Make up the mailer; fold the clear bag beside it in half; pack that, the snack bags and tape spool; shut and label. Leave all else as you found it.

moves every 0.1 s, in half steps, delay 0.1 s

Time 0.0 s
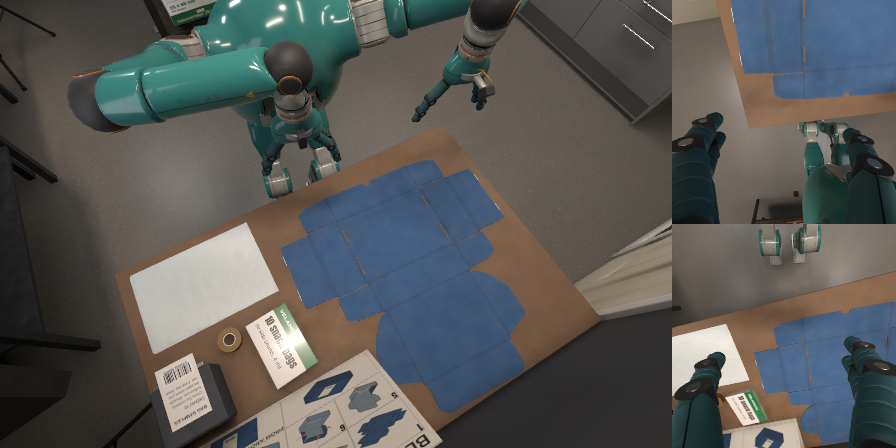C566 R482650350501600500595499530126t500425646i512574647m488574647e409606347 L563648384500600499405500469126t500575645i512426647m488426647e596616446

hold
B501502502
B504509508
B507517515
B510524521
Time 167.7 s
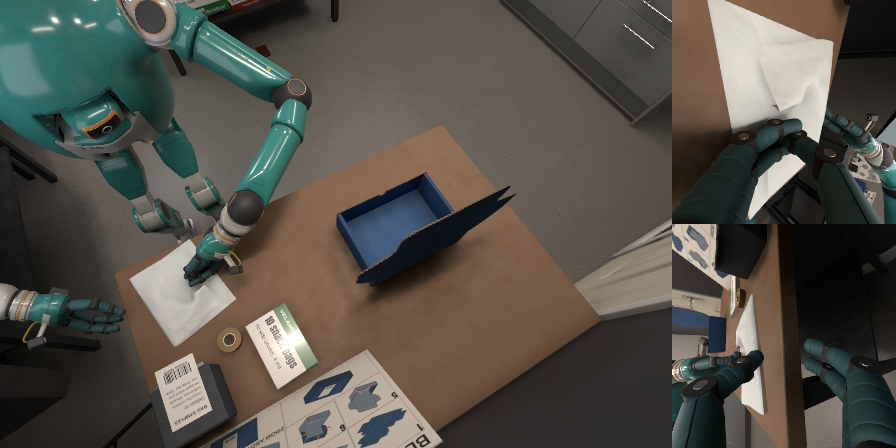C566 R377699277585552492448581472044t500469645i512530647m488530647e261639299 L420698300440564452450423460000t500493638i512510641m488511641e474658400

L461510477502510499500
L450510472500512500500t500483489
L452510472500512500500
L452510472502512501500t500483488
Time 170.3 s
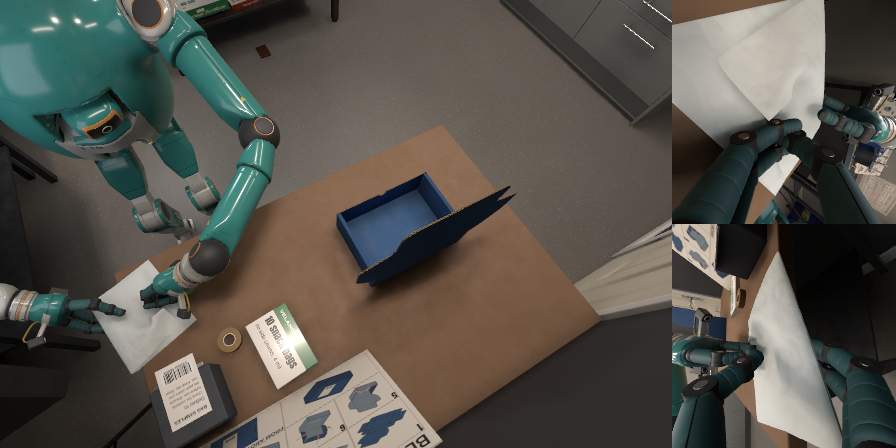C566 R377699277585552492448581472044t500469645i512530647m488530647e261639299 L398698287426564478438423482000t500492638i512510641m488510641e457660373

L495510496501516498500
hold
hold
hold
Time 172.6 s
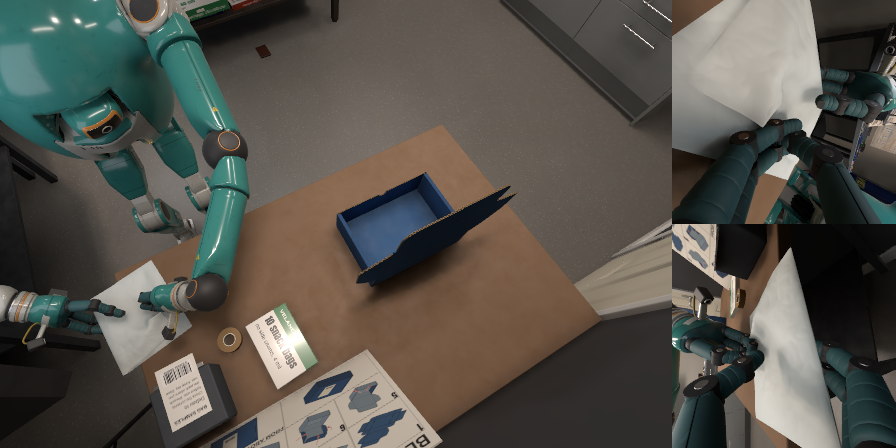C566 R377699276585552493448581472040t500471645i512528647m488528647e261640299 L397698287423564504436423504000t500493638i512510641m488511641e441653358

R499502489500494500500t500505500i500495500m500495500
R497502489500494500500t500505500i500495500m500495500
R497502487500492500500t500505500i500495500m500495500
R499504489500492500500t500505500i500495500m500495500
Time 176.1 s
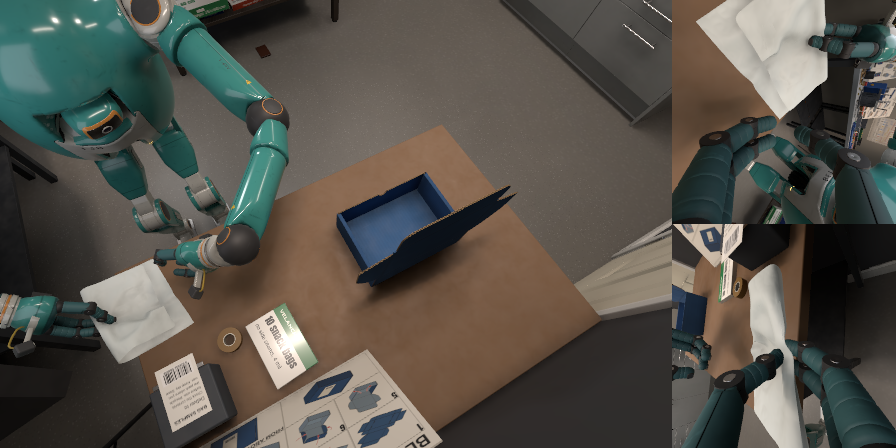C566 R378688274571570496437561452000t500493646i512506648m488506648e266632296 L417677304424565503435424504023t500522646i512481646m488481646e463648375

R519436520476492527500 L566452563501498496500
R522432525476488527500e547452486 L565454565500494492500e548464573
R526430528477486525500 L563462565498488485500
R528430528477486525500 L557470563496482478500
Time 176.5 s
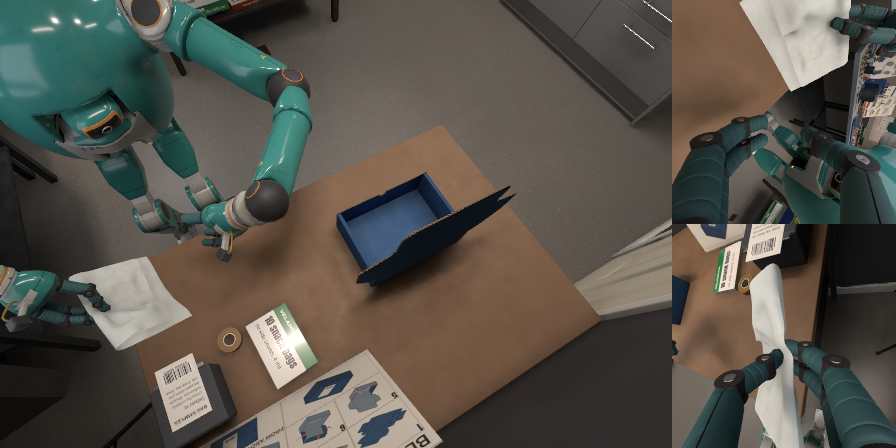C566 R383673278557581486431538438000t500493646i512506648m488506648e274622292 L431667319427568500432427501035t500527646i512475647m488475647e475642389

R526432528477484525500 L549480557494478476500
R526434528478482521500 L543486549495478474500
R528446528481476516500 L537488545495478474500
R528458528484472512500 L536488543493478473500
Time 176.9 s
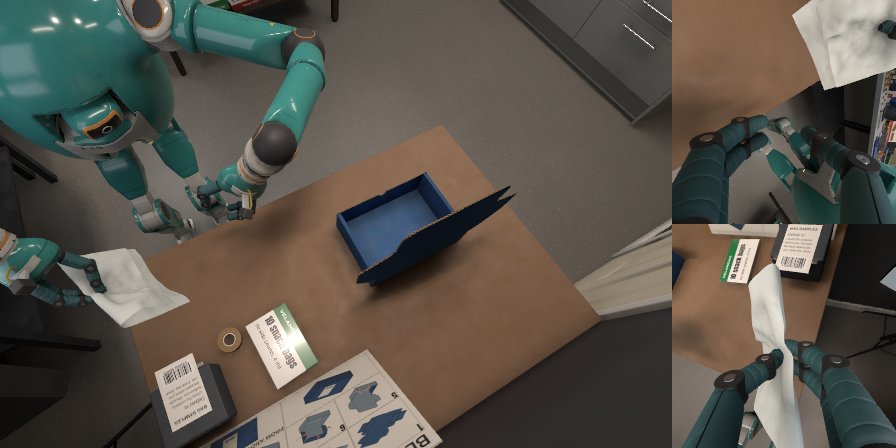C566 R388659284545586478436515425000t500493646i512505648m488506648e286612290 L442663330443581486419442492035t500527646i512474647m488475647e482634408

R528468526485468508500 L536492543495478474500
R528474526488466505500 L536490543495478474500
R524480525491464502500e520490501 L536490543495476474500
R523484523494464500500e514490502 L534490542495476474500
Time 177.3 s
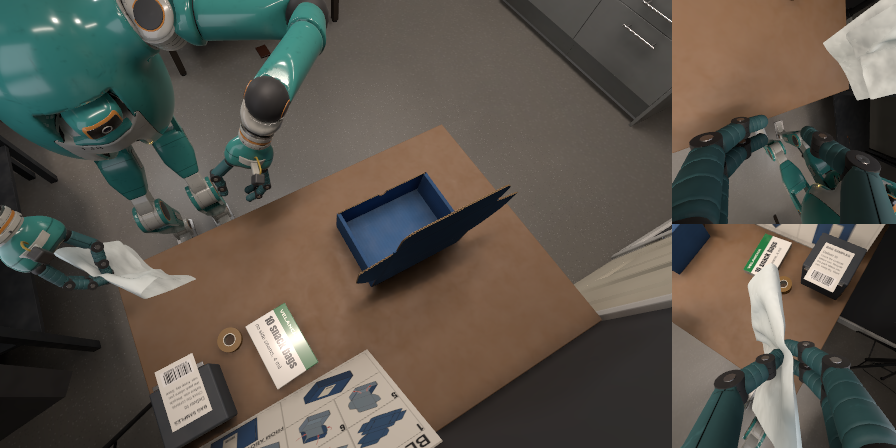C566 R394652290545587481456503410000t500493646i512505648m488506648e294608290 L450661339464589473411458480035t500527646i512474647m488475647e484624425

R524486525494464500500 L534490542493478473500
R524488525494464500500 L536492543493478473500
R525488523494464500500 L536492543495478474500
R525488523494464500500 L533492540496480476500
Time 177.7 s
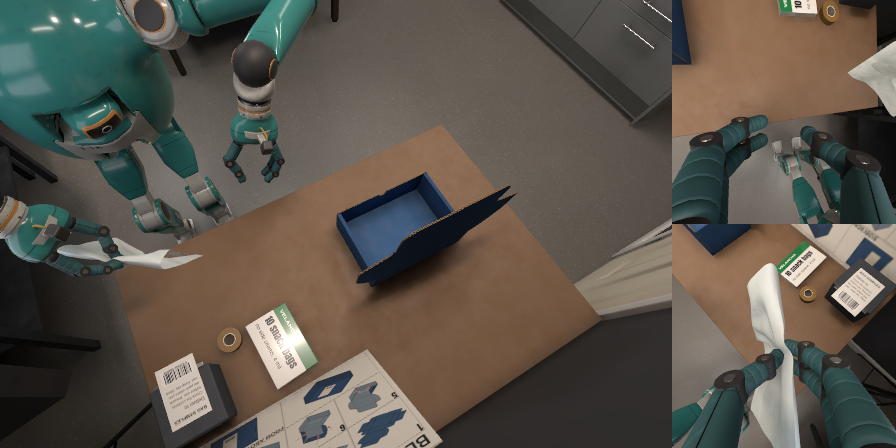C566 R400649296549587489482498402000t500493646i512505648m488506648e298607290 L459659349489593464409476465035t500527646i512474647m488475647e481613440

R525486523494466500500 L520494524498486485500
R525486523494466500500 L506498508
R525488521494464500500
R525488523492464500500
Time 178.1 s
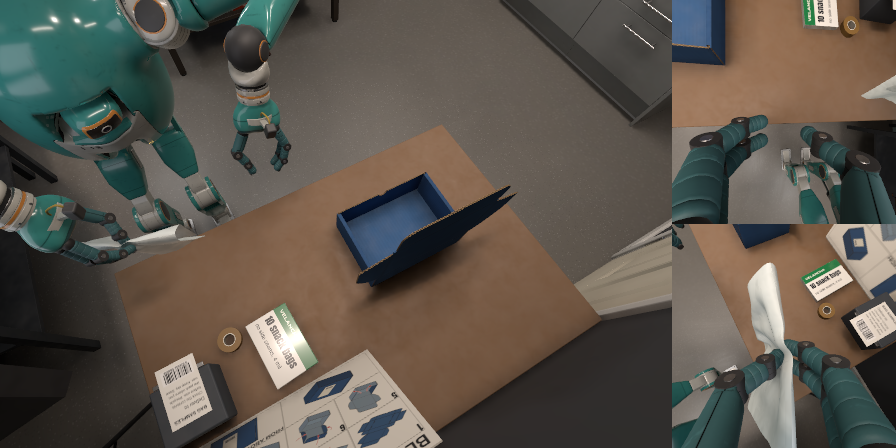C566 R405646301550587498509493401000t500493646i512505648m488506648e303608290 L463657353501593462411484458035t500527646i512474647m488475647e478606448

R525486523492464500500
R525486523494464500500
R525488523494464500500
R523488521494468500500
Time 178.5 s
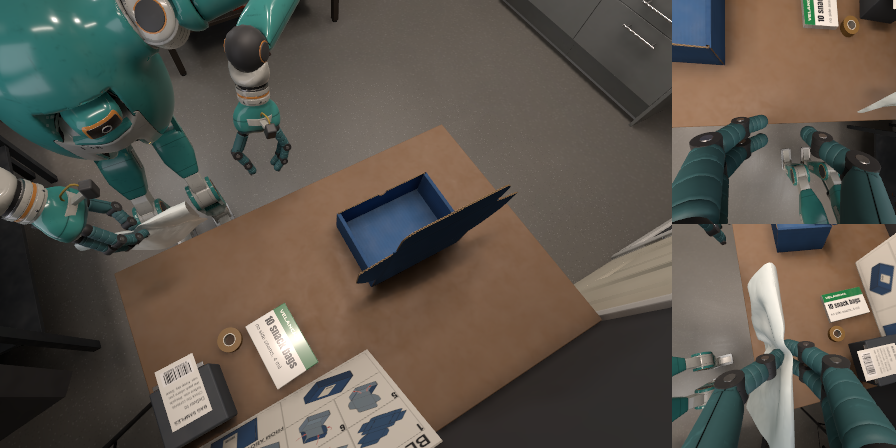C566 R411643306549587507536488407000t500493646i512505648m488506648e310608291 L463657353500593462411484458035t500527646i512474647m488475647e478606448

R515492514496480499500
hold
hold
hold
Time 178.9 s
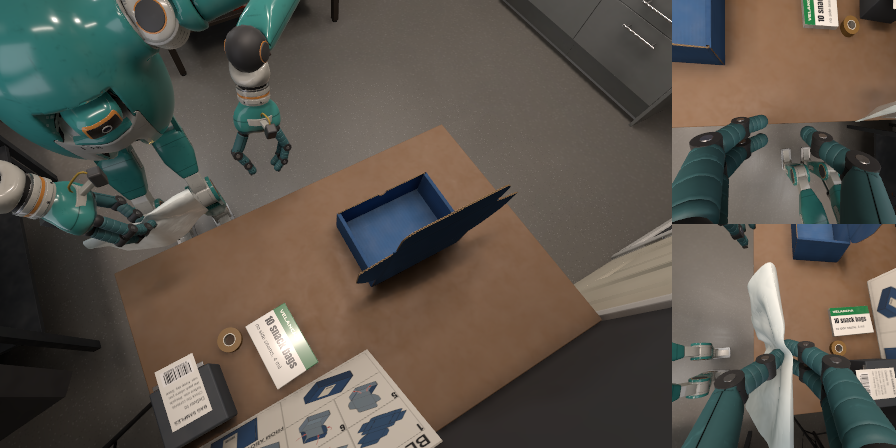C566 R413642309548587511547486413000t500494646i512505648m488506648e314608291 L463657353500593462411484459035t500527646i512474647m488475647e478606448

hold
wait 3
B500501500
B501503500
B501505500
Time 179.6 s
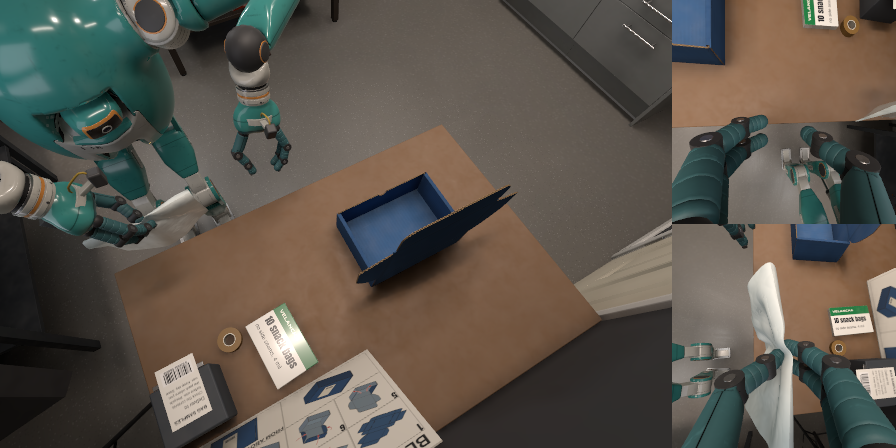C566 R414642309548587511547486413000t500494646i512505648m488506648e314609291 L463657353500593462411484459035t500527646i512474647m488475647e478606448

B502508500
B502511500
B503514500
B504517500
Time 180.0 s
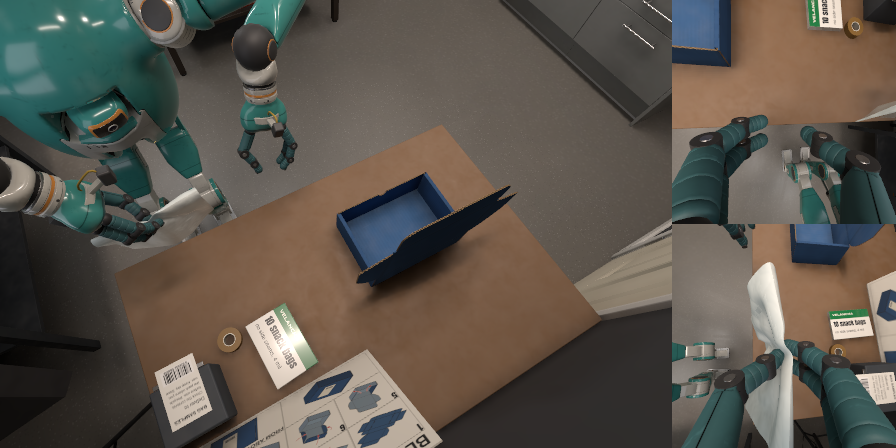C566 R417642310548587511547486413000t500494646i512505648m488506648e317609292 L467657354500593463411484458035t500527646i512474647m488475647e481606449

B504520500
B504522499
B505524499
B506526500
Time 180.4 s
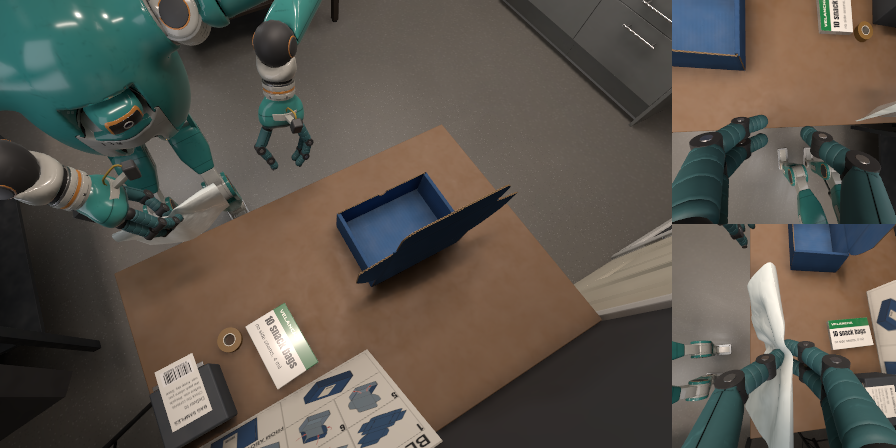C566 R426642313548587511546486413000t500494646i512505648m488506648e326609295 L475657356500593462410484459035t500527646i512474647m488475647e490606451

B506528500
B507530500
B507532499
B507534500
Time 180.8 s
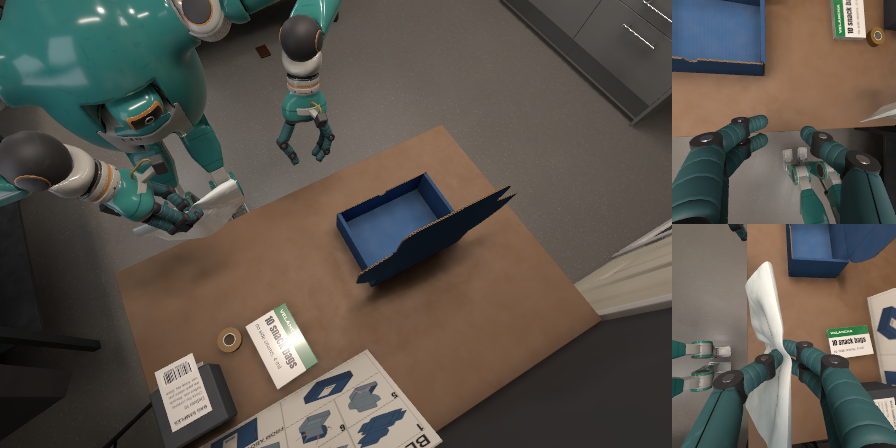C566 R437641316548587511546486412000t500492646i512504647m488505647e339608299 L488657360501593463410484459035t500527646i512474647m488475647e505606455

R525506509499498502500 B508536501
R507502504 B508537500
B508537499
B508537499
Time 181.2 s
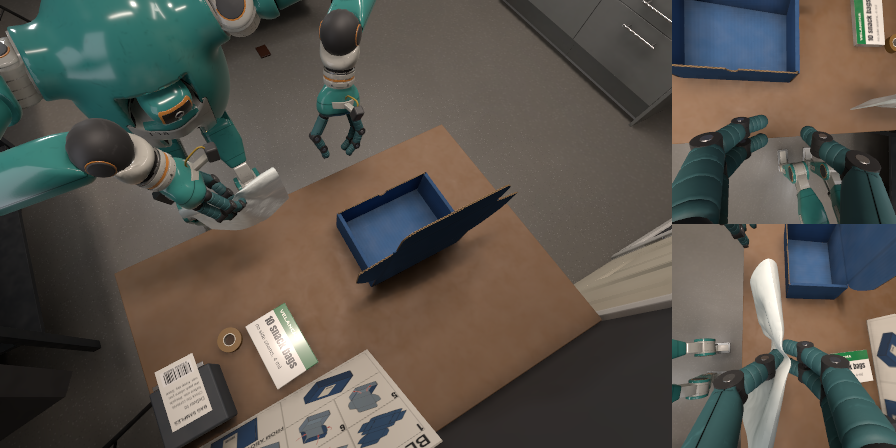C566 R454642321547587511547486413000t500493647i512504647m488505647e353609303 L504658364500593462410483459035t500527646i512474647m488475647e517606459

B508538499
B508539499
B509540499
B509539500
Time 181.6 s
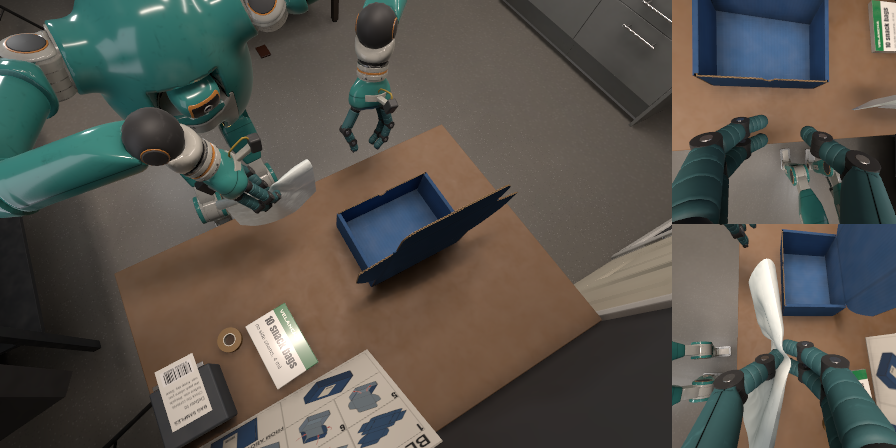C566 R470642325547587511547486413000t500493647i512504647m488505647e369609308 L520657369500593462410484459035t500527646i512474647m488475647e534606463

B508539500
B508539499
B508538499
B508537500
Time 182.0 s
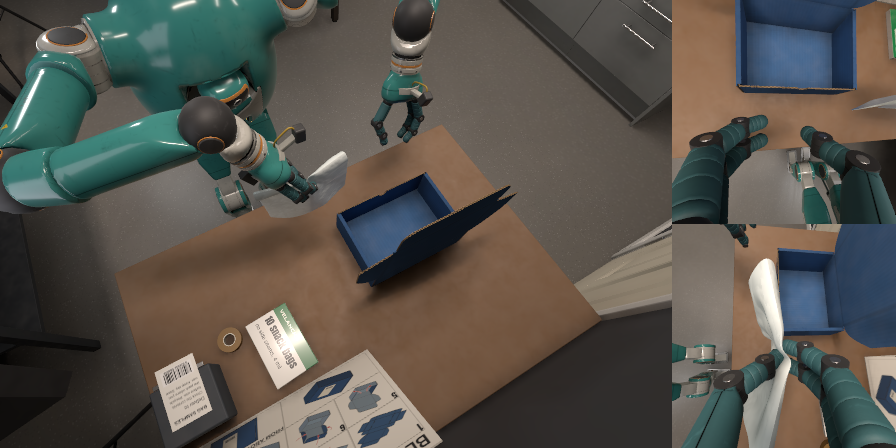C566 R487642330547587511546486413000t500493647i512504647m488505647e386609312 L537657374500593462410484459035t500527646i512474647m488475647e551606468

B508536500
B508535499
B507533499
B507532500
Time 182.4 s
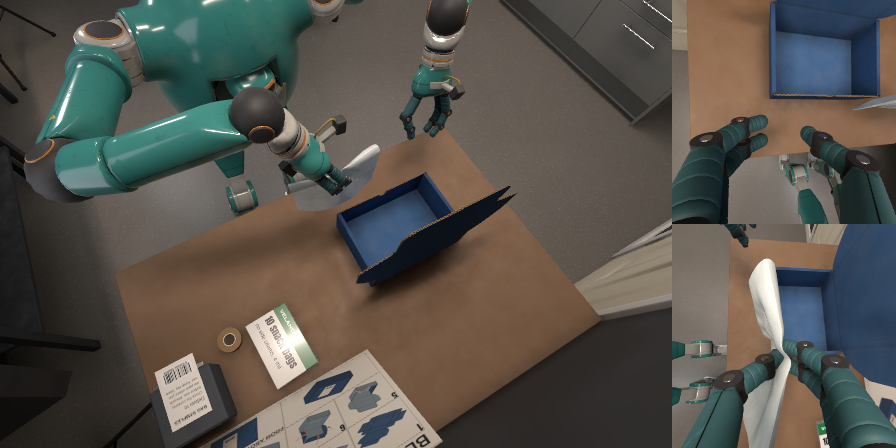C566 R503642334547587511546486413000t500493647i512504647m488505647e402609317 L552658378500593462410484459035t500527646i512474647m488475647e567606472

B506530500
B506528500
B506526500
B505524499
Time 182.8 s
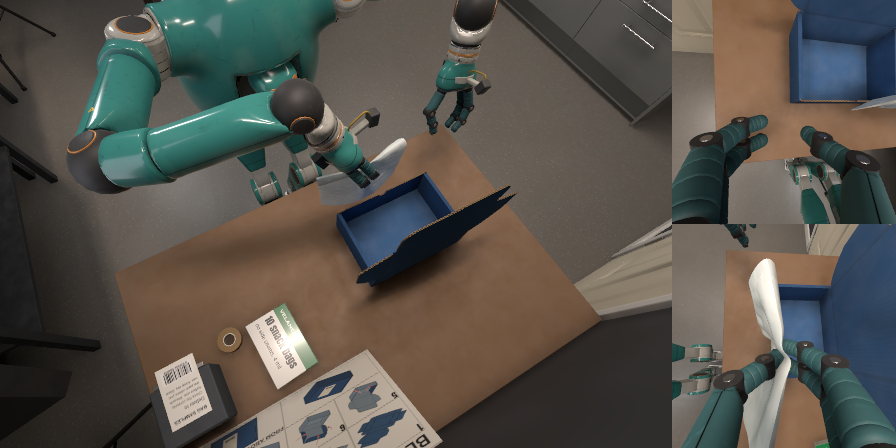C566 R515642338547587511546486413000t500493647i512504647m488505647e415609321 L565658381500593462410483459035t500527646i512474647m488475647e580606475

B504521499
B504519500
B504516500
B503513500
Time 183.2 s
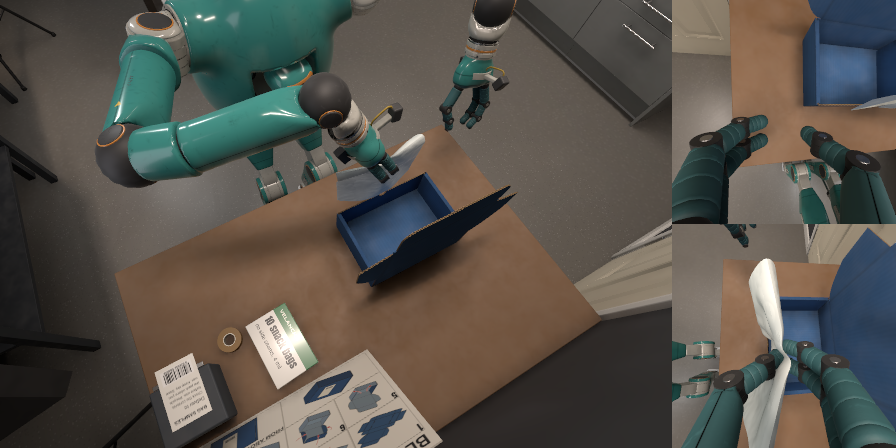C566 R524642340547587511546486413000t500493647i512504647m488505647e424609323 L574657384500593462410483459035t500527646i512474647m488475647e589606478

B502511500
B502508500
B501505500
hold
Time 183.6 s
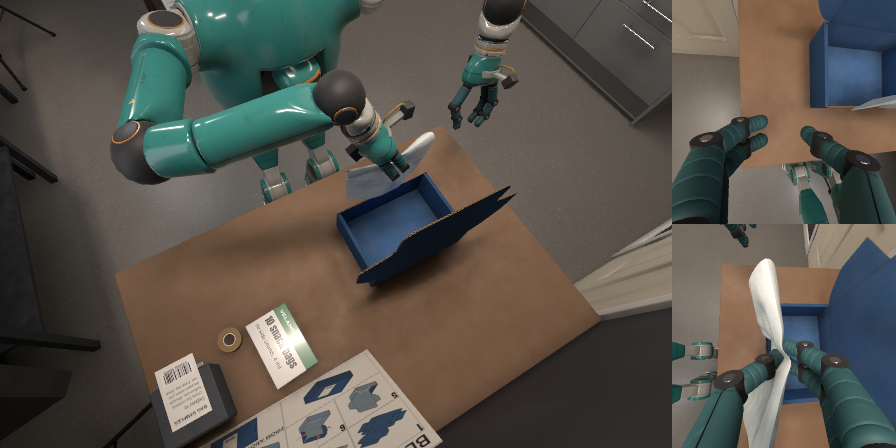C566 R528642342547587511546486412000t500493647i512504647m488505647e429608325 L578658385500593462410483459035t500527646i512474647m488475647e594606479

hold
hold
hold
hold
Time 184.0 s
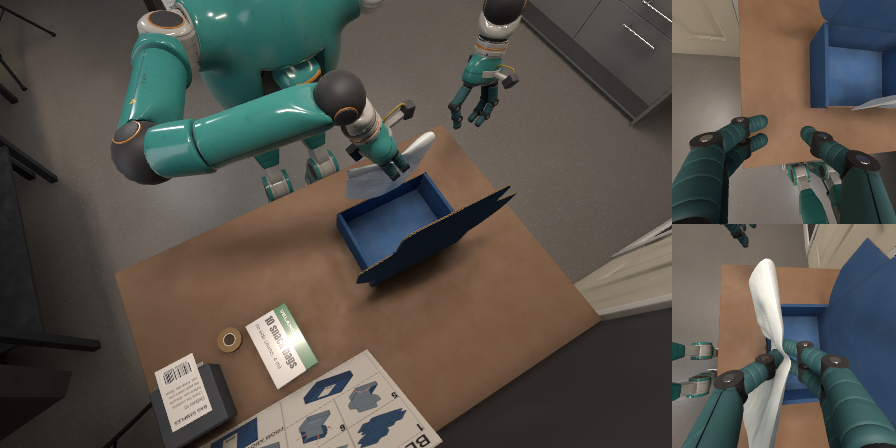C566 R528642342548587511546486412000t500493647i512504647m488505647e429608325 L578657385500593462410484459035t500527646i512474647m488475647e594606479

R517510484487502501500
R534520468473504499500
R542526462468504497500
R537528462468502495500
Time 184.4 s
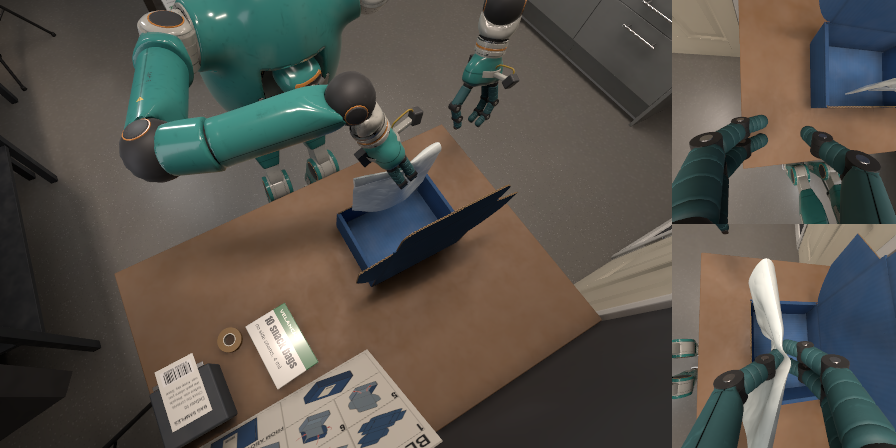C566 R533645337548588499545475414000t500493647i512504647m488505647e432608326 L578657385500593463410484459035t500527646i512474647m488475647e594606479

R530536467472502495500
R522542471475502493500
R516546478477502492500
R511544482480502490500
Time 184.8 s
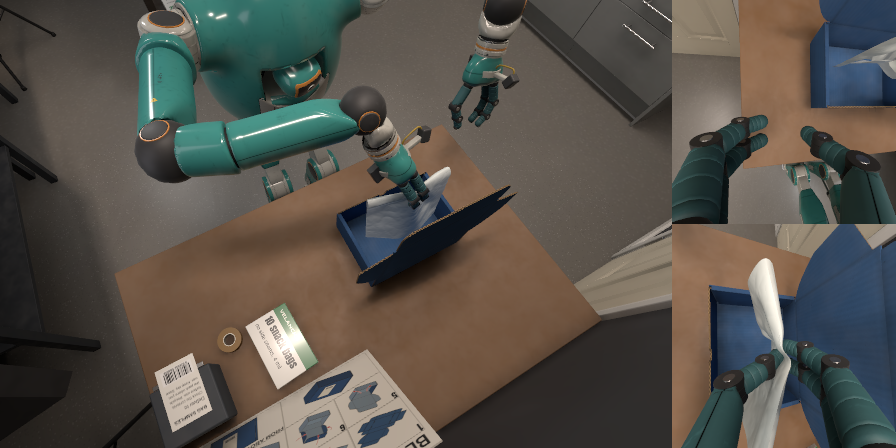C566 R539653329551584481542456421000t500493647i512504647m488505647e437610326 L578657385500593462410484459035t500527646i512474647m488475647e594606479

R509544484482500489500
R506542485484500489500
R504526493489500493500
hold
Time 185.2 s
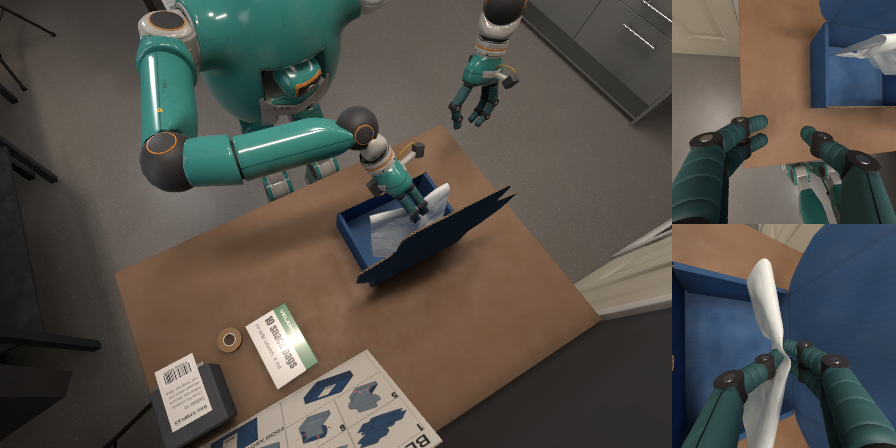C566 R541662325556577470538444427000t500493647i512504647m488505647e436615325 L578657385500593462410484459035t500527646i512474647m488475647e594606479

hold
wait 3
R498498499
hold
hold
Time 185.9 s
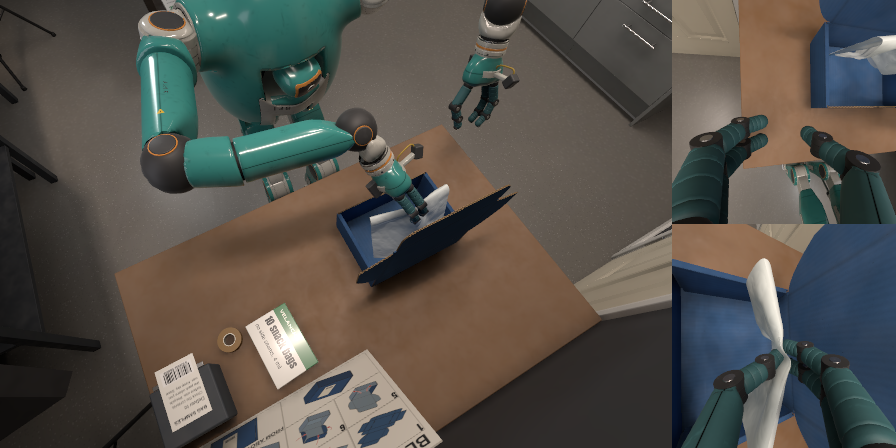C566 R541662325557576469538443427000t500493647i512504647m488505647e436616325 L578657385500593462410484459035t500527646i512474647m488475647e594606479

hold
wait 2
R498518499496500499500
R496536501493500496500
R492540506493500496500
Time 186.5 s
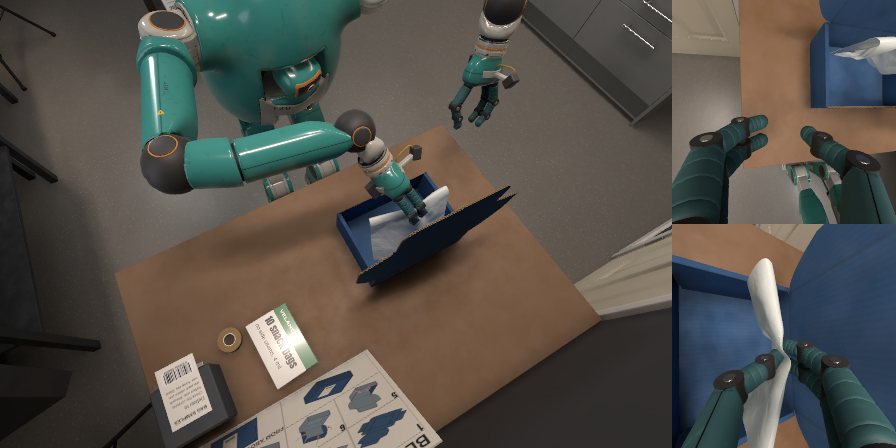C566 R541664325557575468538441429000t500493647i512504647m488505647e436616325 L578657385500593462410484459035t500527646i512474647m488475647e594606479

R491534510493500496500
R489528516495500496500
R488524520495500496500
R492514512
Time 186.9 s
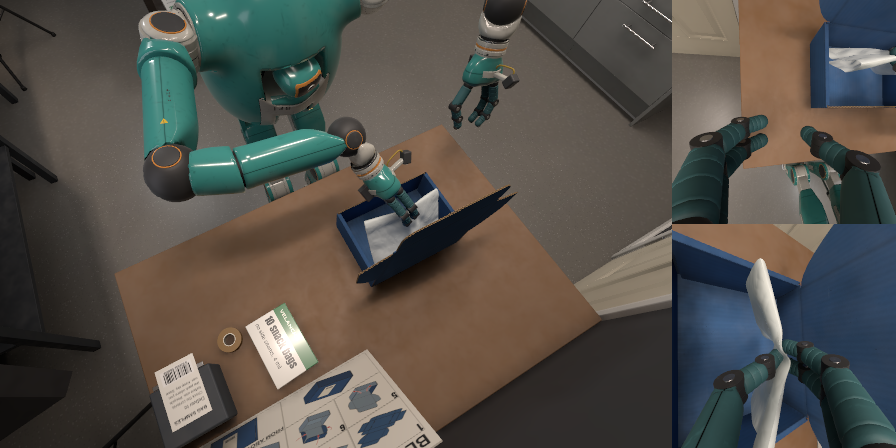C566 R539671328559572464536437432000t500493647i512504647m488505647e434621324 L578657385500593462410484459035t500527646i512474647m488475647e594606479

R497506503
hold
hold
hold
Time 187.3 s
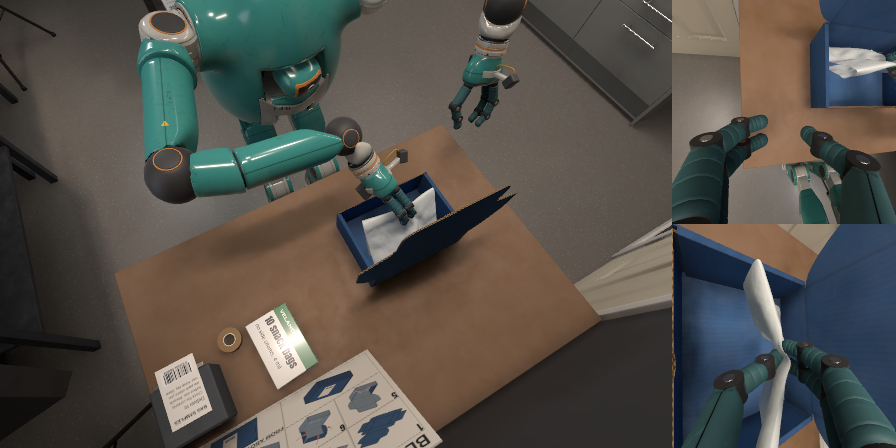C566 R538673329560571464536436432000t500493647i512504647m488505647e434623324 L578657385500593462410484459035t500527646i512474647m488475647e594606479

hold
R493508511
R487516524498500499500
R486520527496500499500
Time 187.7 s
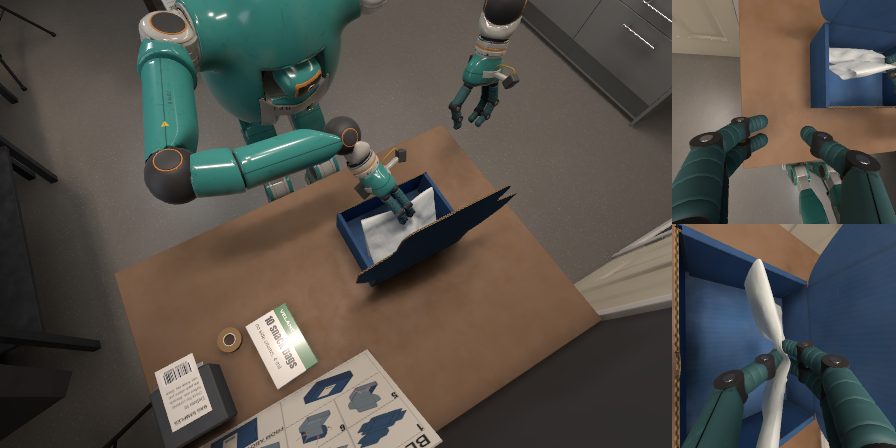C566 R537674331560571463536435432000t500493647i512504647m488505647e434623324 L578657385500593462410484459035t500527646i512474647m488475647e594606479

R487518524
R488518522498500499500e500506500
R490518520498500499500
R494512513498500499500
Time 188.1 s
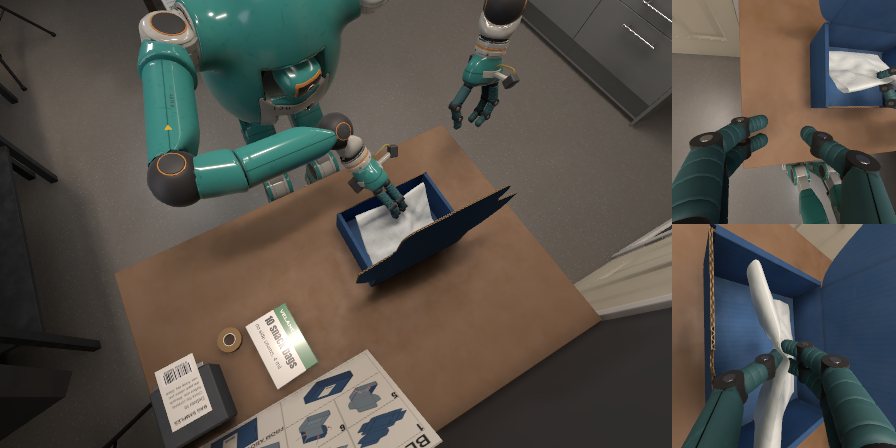C566 R534678336560570462535434434000t500493647i512504647m488505647e434625324 L578657385500593462410484459035t500527646i512474647m488475647e594606479

hold
R500500500
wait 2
R505502491
R508504486
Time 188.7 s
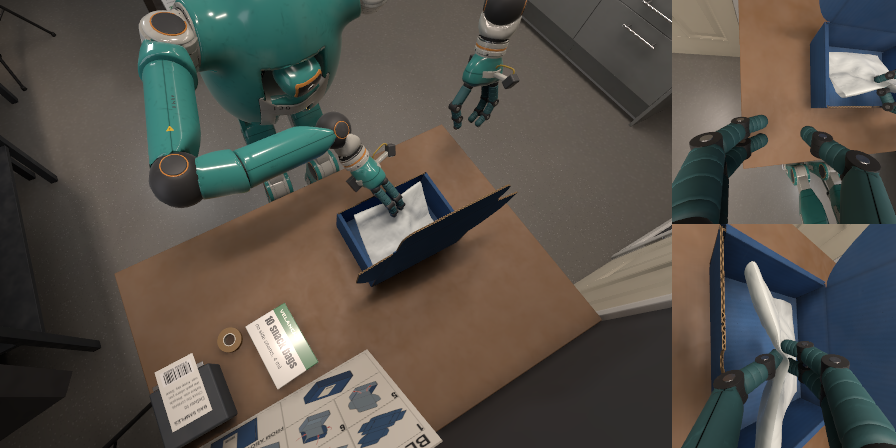C566 R534679337560570461535433434000t500493647i512504647m488505647e434626324 L578658385500593462410484459035t500527646i512474647m488475647e594606479

R505506489
hold
hold
hold
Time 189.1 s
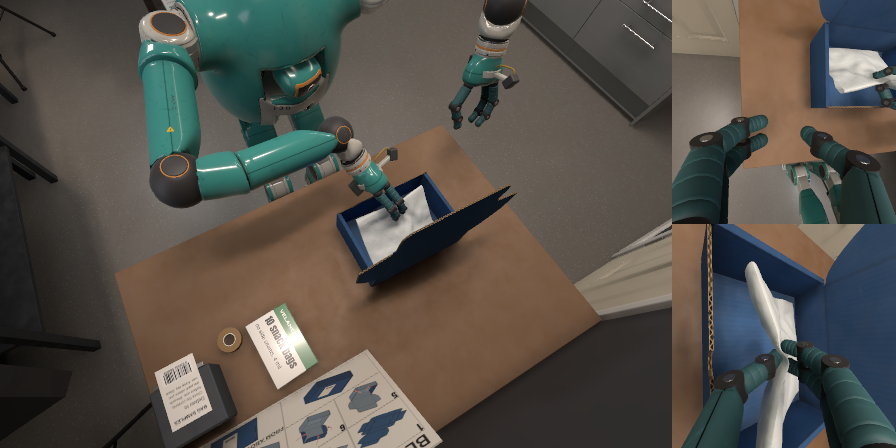C566 R535679335561570461535433434000t500493647i512504647m488505647e434627324 L578657385500593462410484459035t500527646i512474647m488475647e594606479

hold
R500498500506500502500t500511494i500492496m500493496
R499498502511500505500t500499498i500504499m500504499
R500496500512500508500t500486499i500516500m500516500
R500496500512500508500t500481499i500520499m500519500
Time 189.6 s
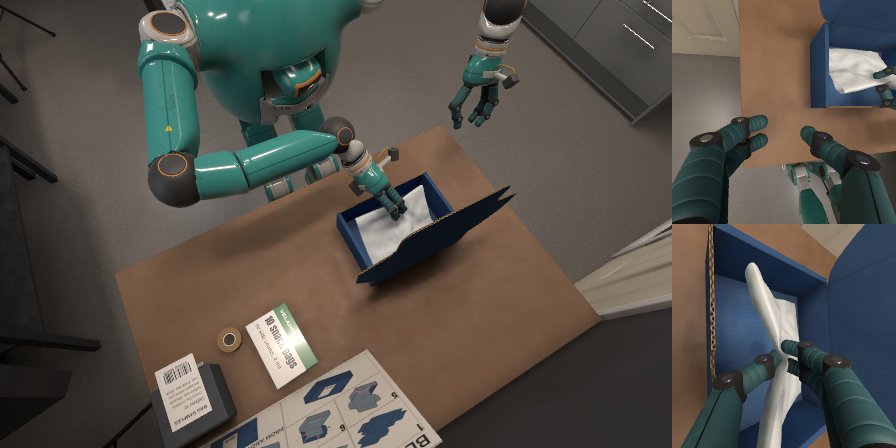C566 R535679335559573465536438431000t500492645i512506647m488507646e434626324 L578657385500593462410484459035t500527646i512474647m488475647e594606479

R499494502520500512500t500483500i500518500m500517500
R496492505527500516500t500491500i500510500m500509500
R496490505531500517500t500497500i500504500
R497492503533500517500
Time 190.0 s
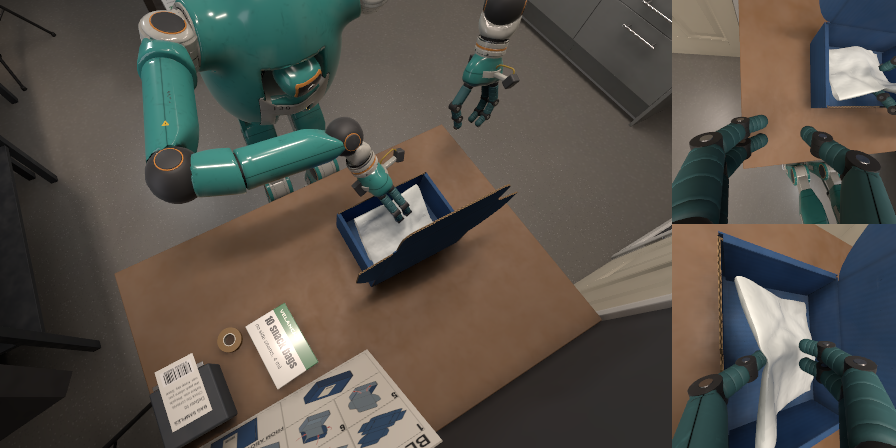C566 R534678336551583478541454422034t500474645i512525647m488525646e434623324 L578657385500593462410484459035t500527646i512474647m488475647e594606479

R499492504533500517500
R498490506531500517500
R498486508529500516500
R496482507525500513500
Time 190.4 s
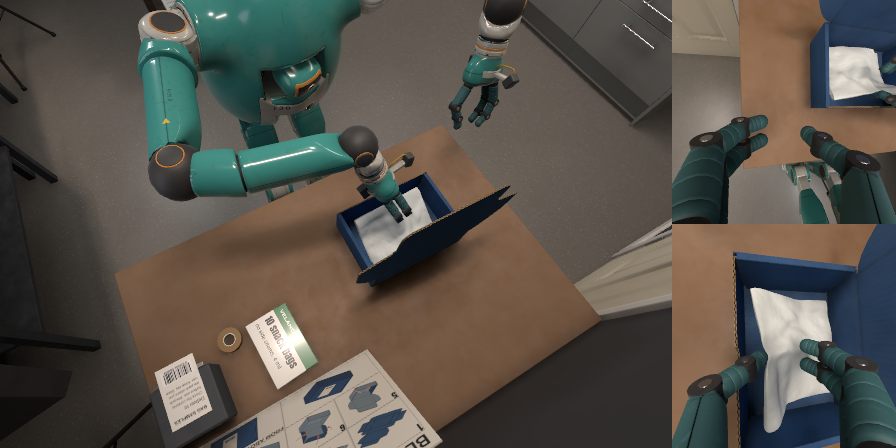C566 R533676338541591499545479413034t500474645i512525646m488525646e436621325 L578657385500593462410484459035t500527646i512474647m488475647e594606479

R496476505518500509500
R496476505511500507500
R499484504505500504500
R499494502
